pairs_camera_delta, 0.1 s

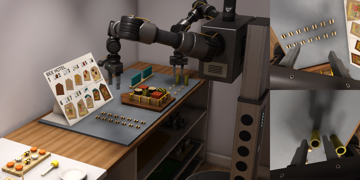R 277 -99 2599, -1 93 36, 100 0 4, 35. L -107 -26 2045, 0 93 37, -53 -31 79, 68. Base. Camera 1681, 0 -93 -36

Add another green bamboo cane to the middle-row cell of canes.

R: position x=+0 y=+0 z=+0 grip=-17 | L: position x=+0 y=+0 z=+0 rotation rx=+0.1 ry=+0.0 rz=+0.0 | base forward=+0 left=+0 turn_left=+0.0
